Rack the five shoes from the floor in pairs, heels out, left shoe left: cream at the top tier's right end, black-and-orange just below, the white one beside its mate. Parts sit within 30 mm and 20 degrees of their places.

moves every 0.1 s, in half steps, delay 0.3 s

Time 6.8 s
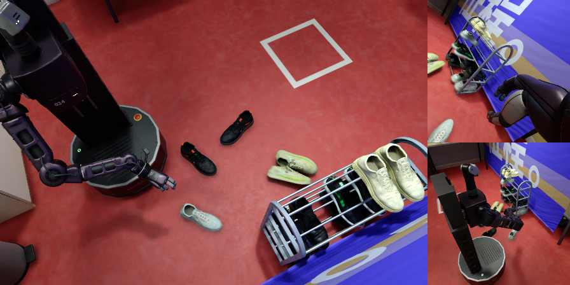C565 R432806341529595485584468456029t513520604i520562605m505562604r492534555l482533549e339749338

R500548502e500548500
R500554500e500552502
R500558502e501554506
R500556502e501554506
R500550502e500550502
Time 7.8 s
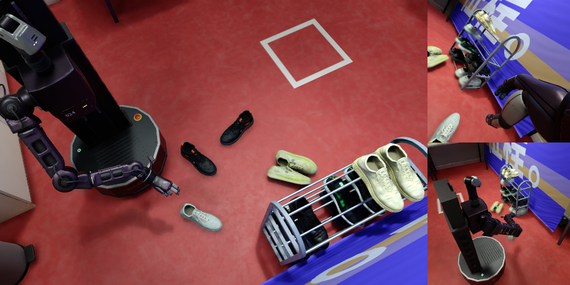C565 R432827341529595485584468456038t513514604i520565605m505565605r492534556l483533550e339770338

R500546502e500546498
R500550500e500550500
R500550500e500550500
R500548500e500550500
R500548502e500548500
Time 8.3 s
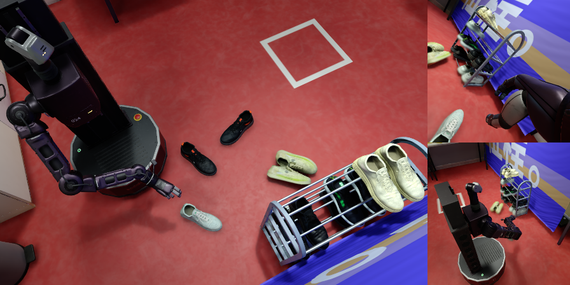C565 R432838341529595485584468456038t513514604i520565605m505565605r492534556l483533550e339781338

R500546500e500548500
R500546502e500546500
R500546500e500546500
R500546502e500546500
R500548500e500548502
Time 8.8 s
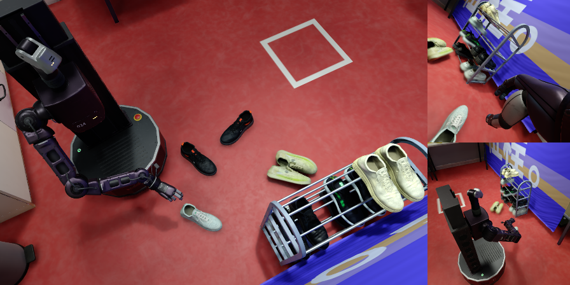C565 R432850341529595485584468456038t513514604i520565605m505565605r492534556l483533550e339793338

R500544500e500546500
R500542500e500544498
R500544500e500546500
R500548502e500548500
R500550500e500550502
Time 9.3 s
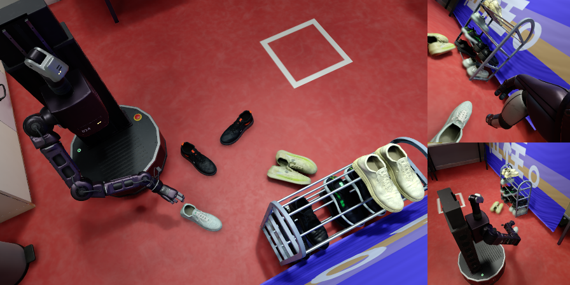C565 R432861341528595485584468456038t513514604i520565605m505565605r492534556l483533550e339804339

R500546502e500548500
R500548500e500548500
R500548500e500548500
R500546500e500546498
R500546502e500548500
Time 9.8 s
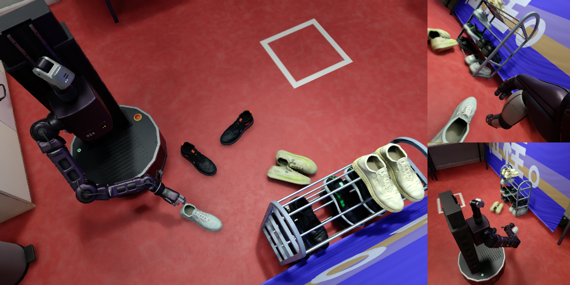C565 R432872341529595485584468456038t513514604i520565605m505565605r492534556l483533550e339815339

R500546500e500548500
R500546500e500548500
R500546500e500546498
R500548500e500548500
R500550500e500548500
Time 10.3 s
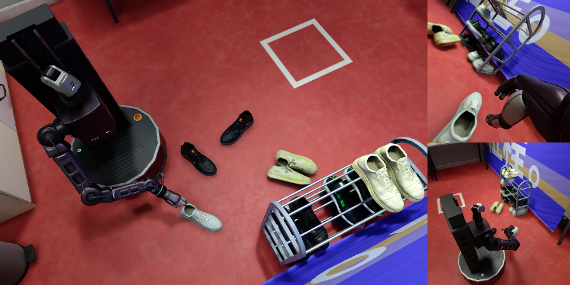C565 R432883341529595485584468456038t513514604i520565605m505565605r492534556l483533550e339826338

R500548500e500548500
R500548502e500548500
R500546502e500548500
R500540500e500544496
R500532500e499540494
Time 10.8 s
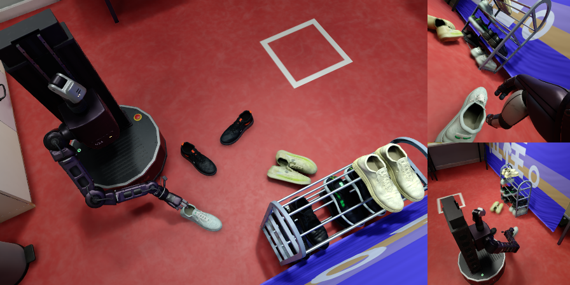C565 R432894341529595485584468456038t513514604i520565605m505565605r492534556l483533550e339837338

R500524500e499530494
R500516500e500520498
R500510500e500510500
Re500504502
R500502500
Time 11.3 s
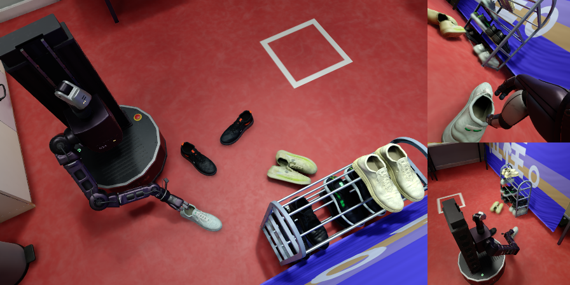C565 R432903341529595485584468456038t513514604i520565605m505565605r492534556l483533550e339847338

hold
hold
R500504500
R500518500
R502536498500500498500
R502554498500498498500
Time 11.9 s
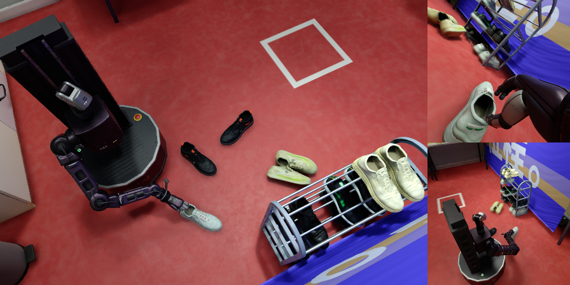C565 R432904341529595485584468456038t513514604i520565605m505565605r492534556l483533550e339848338

R502562498t500505500i500496500m500496500
R498560498e508520527
R494550501t500505500i500496500m500496500
R490542503t501499500i500496500m500496500
R490534505i500496500m500496500
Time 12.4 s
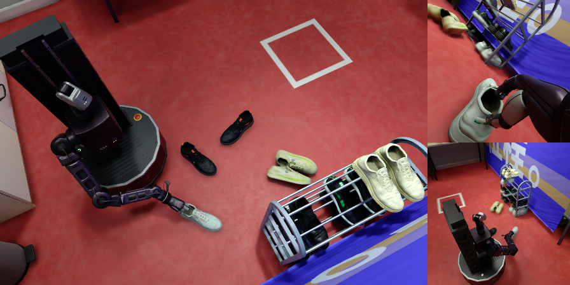C565 R432913341529594485584467457037t513515604i520564605m505564605r492534556l483533550e339852342

R492522505i500496500m500496500
Ri500496500m500496500
Ri500496500m500496500
Ri500496500m500496500
Ri500496500m500496500
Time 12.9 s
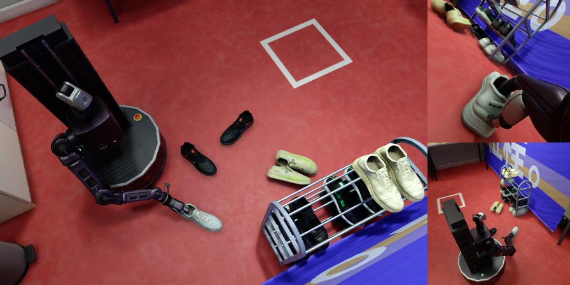C565 R430922341529594485584467457030t512515604i520558605m505558605r492534556l483533550e339856347

Ri500496500m500496500
Ri500496500m500496500
Ri500496500m500496500
Ri500496500m500496500
Ri500496500m500496500
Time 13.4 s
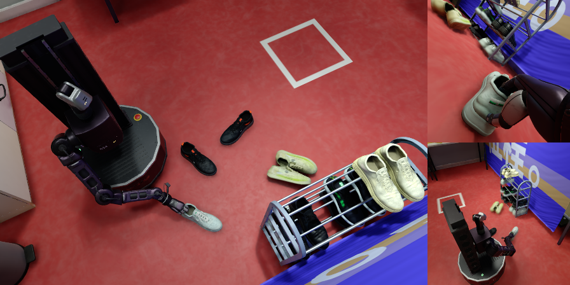C565 R430922341529594485584467457024t513515604i520552605m505552605r492534556l483533550e339856347

Ri500495500m500496500
Ri500495500m500495500
Rt500506500i500498500m500499500
Rt501520496i498493496m500494496r500500498l500500499
Rt503532490i497488493m499490493l500500498
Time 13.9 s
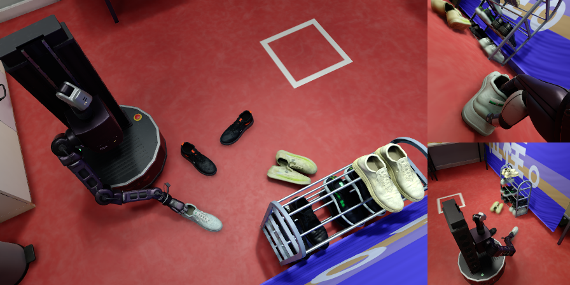C565 R430922341529594485584467457018t513515604i520546605m505546605r492534556l483533550e339856347

Ri497488493m499490493r500500497
R502498500t503526491i497490496m499491496l500500498
R502498498t504528489i496490497m499489494r500500498l501500498
R502498498t505524491i497494498m499489494r500500498
Rt506528489i498491496m500488493r500500498l500500498
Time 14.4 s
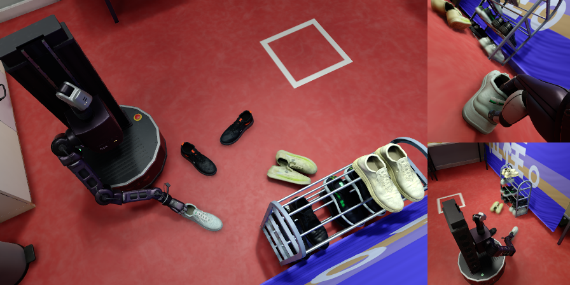C565 R430923341529595485584468456006t512522604i521540603m505541603r492534554l482533548e340856347

Rt505524491i499492496m500491494r500500498l500500498
Ri498493497r500500498
Rr500500498l500501498
R500486500t504525491i496495498r500501498
R500464500i497494497
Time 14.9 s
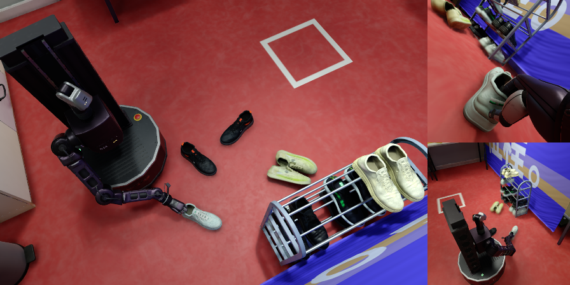C565 R430923341529595485584468457004t512523604i520539603m505539603r492534551l482533545e340856347

R500436500498498498500t504526490i498492496m500491494r500501499l500501499
R498412500t505530488i498490495m500489493e482466451
R496398500t505533485i497489494m499487491r500501499e483458447
R494394499t506534484e485456447
R485398493500502498500t506536482i496487494m498482489e480458452
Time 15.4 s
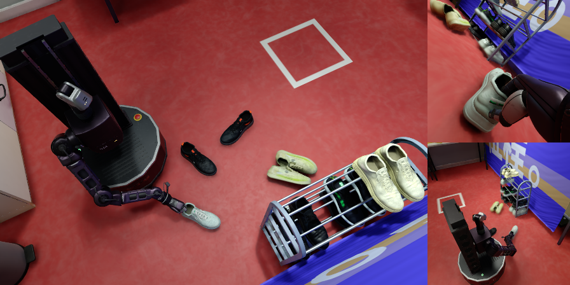C565 R430917341529595485584468457004t512523604i518539603m504539603r492534548l482534543e338854343

R472400484500504498500r499501499e471456450
R455404474500506498500e455456450
R436410464500510498500e439458449
R422416455500512498500t507537482i497490495m498484488e427458452
R417420451500512498500e422454457
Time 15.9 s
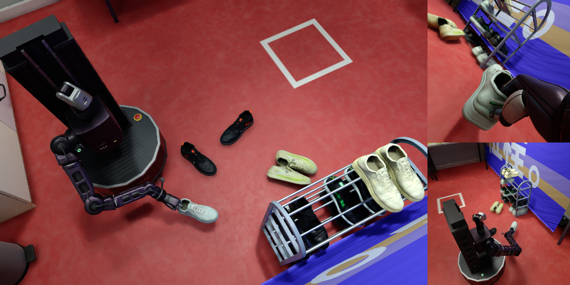C565 R428894340529595485584468456002t511523604i519537603m505539604r492535547l482535543e334844331

R415422449500512500500e418452461
R415422449500514500500e419450467
R415422449500514500500e415448473
R415422449500514500500e414444480
R415422449500514500500e412442486
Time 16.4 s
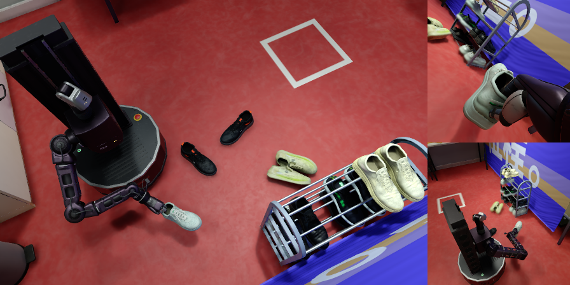C565 R410875330528595483580468450002t512523604i518537604m505538603r491536547l482535543e318833320

R413422448500514500500e411440492
R415420449500514500500e407440498
R415422449498512500500t506537481m498484487e406438506
R415422449498512500500e407436514
R415422449500514498500
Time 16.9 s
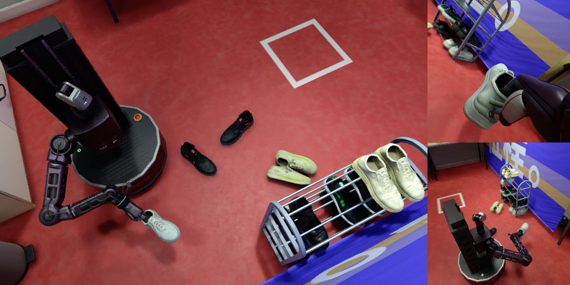C565 R390857319524595481575469441001t512523604i518537604m505538603r491536547l482535543e298820316

R417424451500514498500
R424428455500512500500
R434438462498510500500
R449450470500508500500i497491495m498483487
R468468483
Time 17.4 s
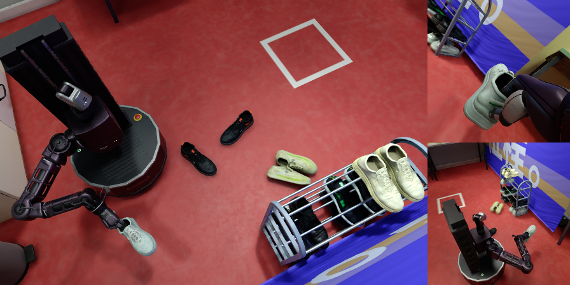C565 R370840307522595480568470433001t512523604i518537604m505537603r491536547l482535543e277806319

R485484491
Ri497493497
R500496500498502498500
hold
R500498502496500498500i495491495
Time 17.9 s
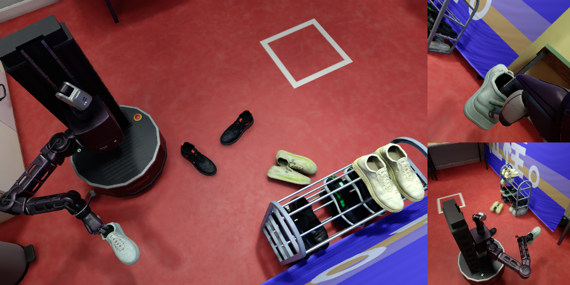C565 R359830301520596479565471430001t512523604i520537603m505537603r491536547l482535543e267801324

hold
R500498500498500498500
R498496500
R488496499500508500500
R472498499500516502500
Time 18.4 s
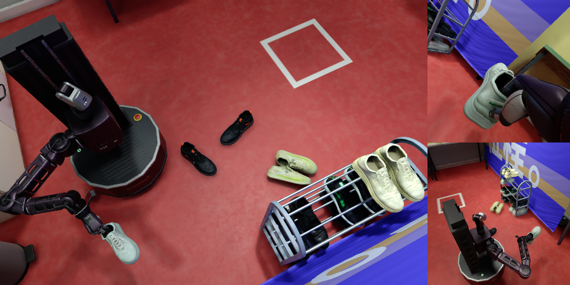C565 R359830300520595478565470430001t512523604i518537604m505537603r491536547l482535543e267801325

R455500496500526502500
R441500495500532504500
R437500494500536504500
R439500495500534504500m498482486
R451502496500528504500
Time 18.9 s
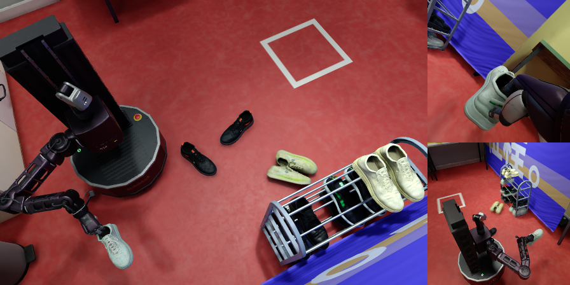C565 R354830300517596478558472424001t512524604i518538604m505537603r491536547l482535543e265801326

R464500497498520502500
R480498498498512502500
hold
hold
hold
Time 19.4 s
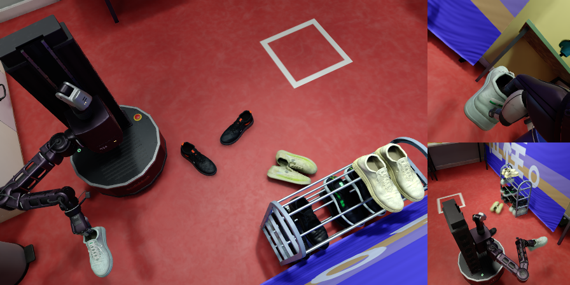C565 R341831298508597476539474412001t512524604i518538604m505537603r491536547l482535543e260800330

hold
Rt505537481i499492496m498482485 B498502500
B495506499
B490510498
B486514497
B481519497
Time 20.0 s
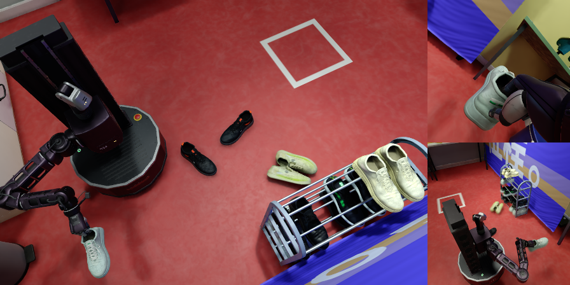C565 R340831298507597476537475411001t512524604i518538604m505537603r491536547l482535543e260800330

B478523497
B474527496
B471531495
Rt504536481i498492497m497481484 B467535494
B464537494
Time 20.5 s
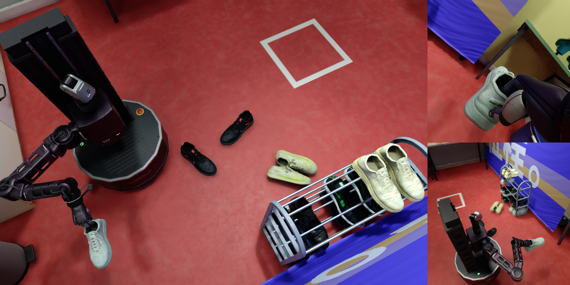C565 R342831309507597476536475410001t512524604i518539604m505538603r491536547l482535543e262800342

B461540494
Ri498487494 B458543493
B455547492
B453548492
Rt505537481i498495498m497481483 B452551492
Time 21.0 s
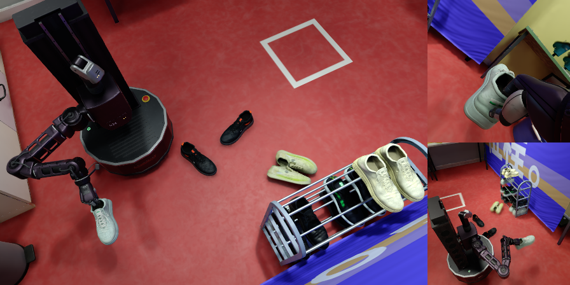C565 R346831333507597475535475410002t512524604i516540605m505537603r491536547l482535543e266800367

Ri499498499m497480483 B450553492
B448554491
Ri498494497 B447555491
B446556491
B447556491
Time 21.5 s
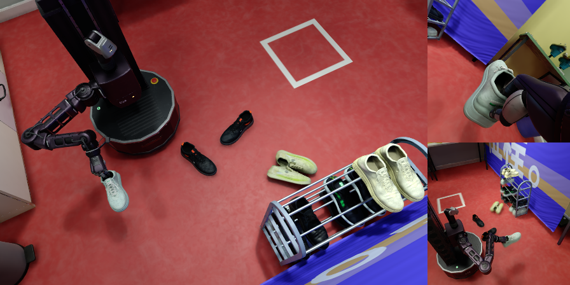C565 R352831367506597475532475409001t511524604i520538604m505538603r491536547l482535543e274800403

Rt507537481i497496498 B446556491
B446557491
B447555491
Ri497493497 B447555491
B449553492
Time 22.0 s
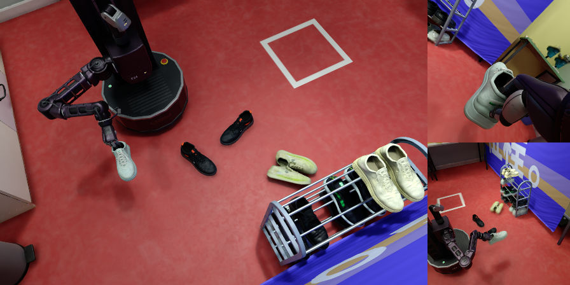C565 R360831406505597475529475408001t511524604i521538604m505537603r491536547l482535543e283800444

B451552492
B452550492
B454547492
B457545493
B459543493
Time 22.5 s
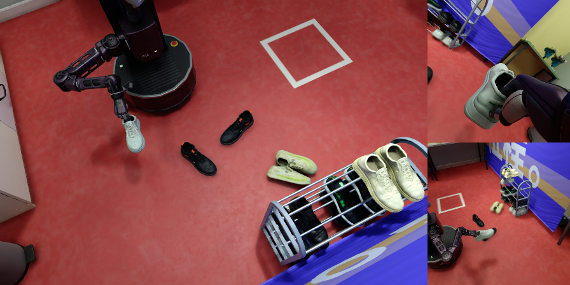C565 R369831442504597475526475407002t512524604i521539604m505537603r491536547l482535543e293800484

B462540493
B465536494
B469533495
B472529496
B475525496
